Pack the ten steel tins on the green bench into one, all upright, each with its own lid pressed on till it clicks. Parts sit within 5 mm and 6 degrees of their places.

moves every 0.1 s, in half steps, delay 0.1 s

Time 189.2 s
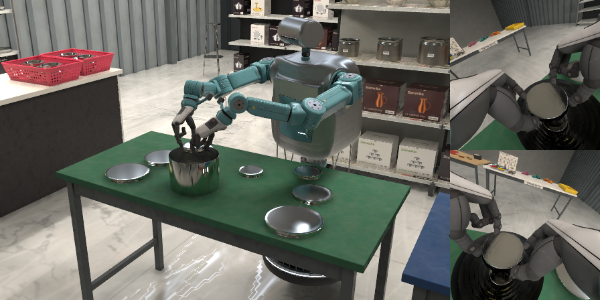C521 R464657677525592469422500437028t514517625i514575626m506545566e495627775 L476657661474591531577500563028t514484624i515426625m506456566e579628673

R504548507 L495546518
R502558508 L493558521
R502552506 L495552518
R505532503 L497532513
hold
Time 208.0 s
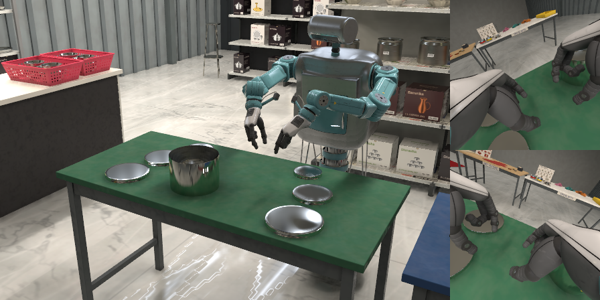C521 R537657674533592478444500417031t515515624i515578625m506544575e536631776 L555657662467592521556501583032t515486625i515421626m506456574e649630701

hold
R497502497
hold
R502500499500500500500
hold
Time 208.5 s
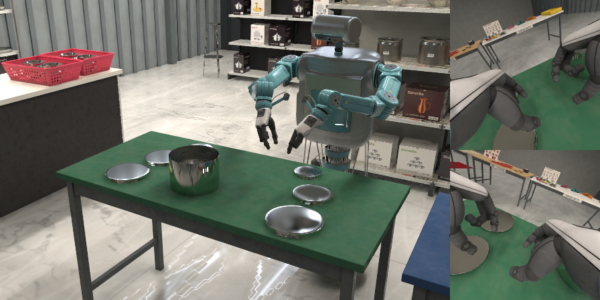C521 R544658674534592480447500415031t515515624i515578625m506544575e541631777 L563658663467592520553500585032t515486625i515421626m506456574e656630706

hold
hold
hold
hold
hold
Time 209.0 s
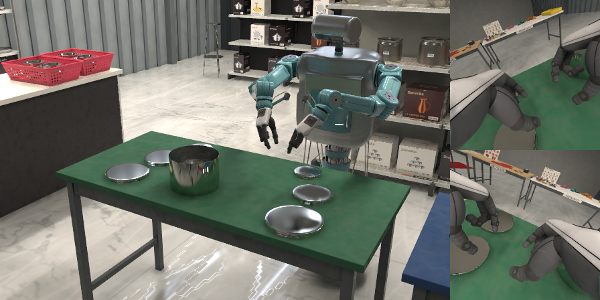C521 R544658675534592479447500415031t515515624i515578625m506544575e541631777 L563658663467592520553500585032t515486625i515421626m506456574e656630706

R503504503t500499500i500501500 L503504503
R520522519501500502500t500494500i500507500 L522522519499500498500t500505500i500494500
R538542539503500503500t500488500i500512500 L545542535t500511500i500489500
R552558554503500503500t500484500i500516500 L561558547497500497500t500516500i500484500
R556564561503500503500t500486500i500513500 L565564555496500495500t500514499i500487499
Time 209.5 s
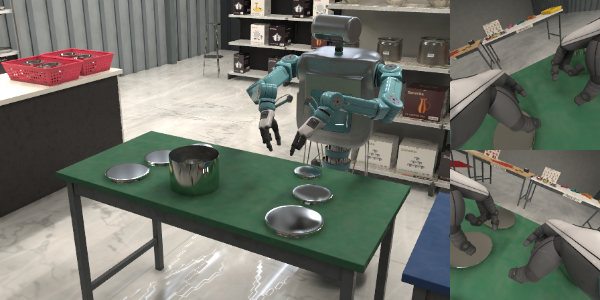C521 R548662679532592480447500415039t515510624i515585625m506544575e538636780 L568662667468593520553500585039t515490625i515415626m506456574e663634705

R557566563503500503500 L566566558
R559564563504500505500 L566564558499500496500
R560564560504498505500e495546535 L568566558498502494500i500499500e575532510
R558564561503498503500e498542532 L566564557498502494500e572526511
R552558554503500503500e502538529 L560558550
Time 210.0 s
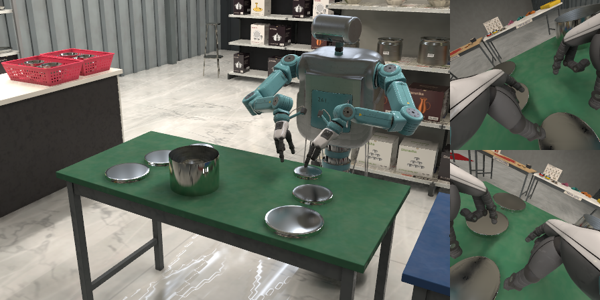C521 R564679695528594482447499415060t515496624i515598625m506544575e535651791 L586679681471594517553501585059t515504624i515402625m506456574e684647705

R544550546503500503500 L549550542501500496500
R526528526 L530528525
hold
R500502500
hold
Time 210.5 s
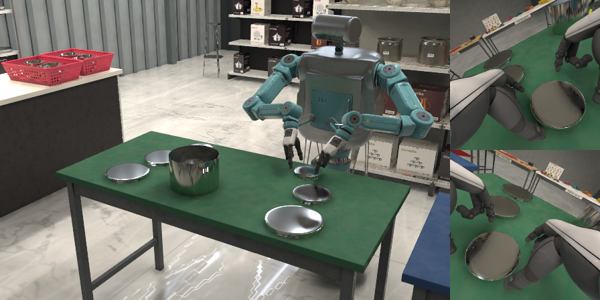C521 R573689705526595483447500415060t515496624i515598625m506544575e535658796 L596689690474595516553500585059t515504624i515402625m506456574e695651708

hold
hold
R500514500t500506500i500493500 L498516501t500492500i500506500
R500530500t500512500i500487500 L498532499t500487500i500512500
R500538500t500512500i500487500 L498542501t500487500i500512500
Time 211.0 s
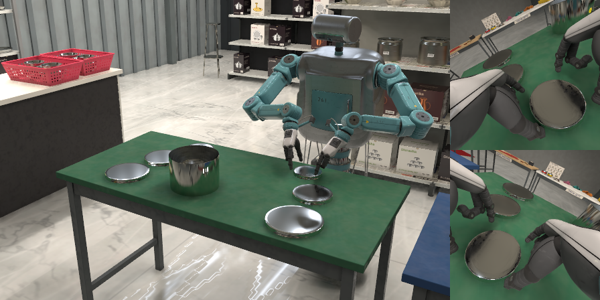C521 R573691705526595484447500415054t515499624i515593625m506544575e536659796 L596691690474595517553500585053t515500624i515406625m506456574e695651708

R501536498t500510500i500494500 L498538501t500494500i500505500
R507524496t500505500i500496500 L495524504t500496500i500505500
R511508495t501501500i500497500m500500499 L490508507t501495500m500500499
R509506495t502504500i500493500m500500497 Lt502493500i501506500m500500497
Rt504504500
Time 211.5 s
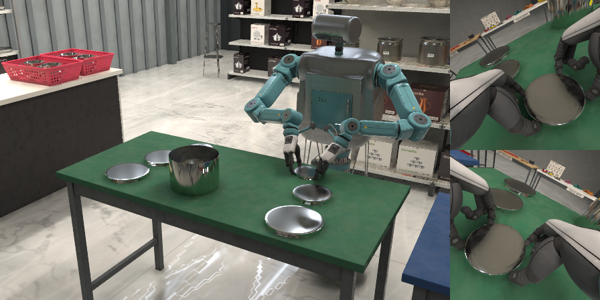C521 R573697704526595484447500415041t513508624i514584625m506544574e537661797 L595697690474595516553500585040t511491624i514415625m506456574e694654710

Rm500500497 Lm500500497
R508506498500500500500m500500497 Lm500500497
Lm500500497
Rm500500497
Lm500500497
Rt505505501m500500497
R505502496 L492504502
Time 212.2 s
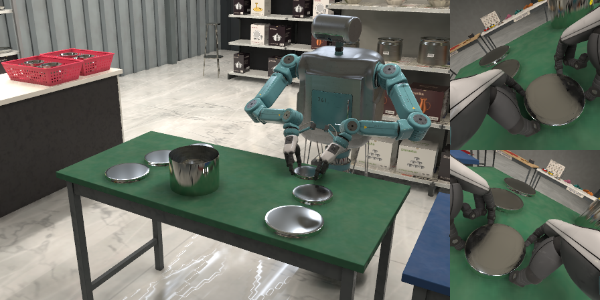C521 R573697704526595484447500415041t512508624i514583625m506544568e538661796 L595697690474595516553499585040t512491624i514416625m506456568e694654710

R500484485 L488484493
R494460471 L481462478
R485436454 L473438462
R479428448e502448456 L467428455
R475424440 L463424448
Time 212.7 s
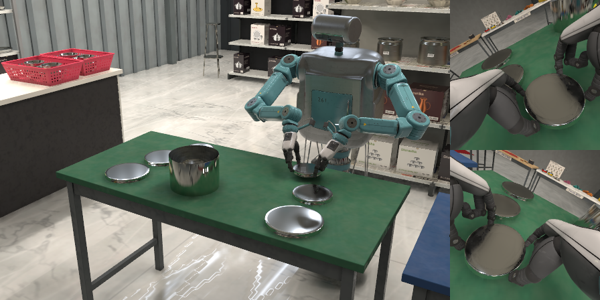C521 R572692700526595484447500415041t513508624i514583625m506544566e538657792 L593692687475595516553499585039t511491624i514416625m506456566e691651708

R477424438 L464424446e457454479
R476424436 L464424444
R474424437 L462424444
R474426437 L462426444
R477428438 L464428446
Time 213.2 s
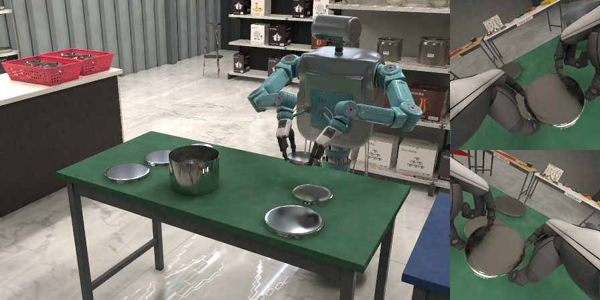C521 R563671683526595484447500415041t513508624i514583625m506544566e541642780 L584671670474595517552499585039t511490624i514416625m506456566e679640703

R481434445 L468434453
R485446454e537434467 L471444462
R494466472e522454481 L480466479
R501484487
hold
